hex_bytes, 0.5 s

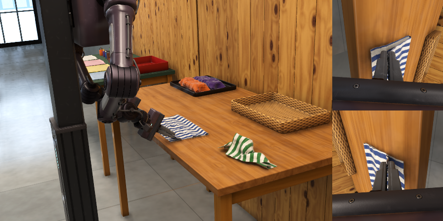R -16 556 1442, 75 58 32, -53 82 -22, 2. L -119 555 1673, 75 58 32, 53 -82 23, 2. Base. Camera 588, -2 30 95, 100 6 0

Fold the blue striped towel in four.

7F583A7FF83C802800F937FB7D48117C57FB7FAF93800800800
